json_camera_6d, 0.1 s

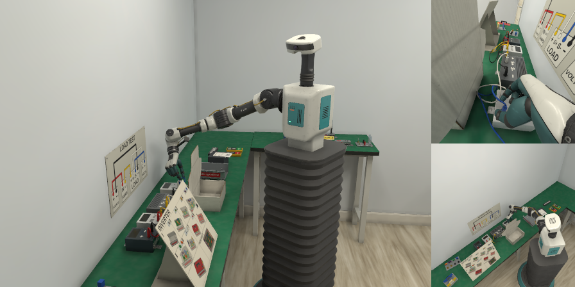R -186 182 2169, 44 89 8, -38 27 -89, 10, tips 15 30 124, 15 64 125, 6 45 76, -10 40 69, -21 39 59. Base. Camera 920, -1 -96 -30
{"arm": {"position": [-0.186, 0.182, 2.169], "rotation": [0.815, -0.362, -0.453, -0.376, 0.265, -0.888], "gripper": 0.010, "thumb": [0.015, 0.030, 0.124], "index": [0.015, 0.064, 0.125], "middle": [0.006, 0.045, 0.076], "ring": [-0.010, 0.040, 0.069], "little": [-0.021, 0.039, 0.059]}, "base": [0.000, 0.000, 0.000]}

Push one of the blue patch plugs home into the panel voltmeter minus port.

{"arm": {"position": [-0.199, 0.148, 2.166], "rotation": [0.807, -0.361, -0.468, -0.383, 0.283, -0.879], "gripper": 0.009, "thumb": [0.015, 0.030, 0.124], "index": [0.015, 0.063, 0.125], "middle": [0.006, 0.044, 0.075], "ring": [-0.010, 0.040, 0.067], "little": [-0.021, 0.039, 0.059]}, "base": [0.000, 0.000, 0.000]}
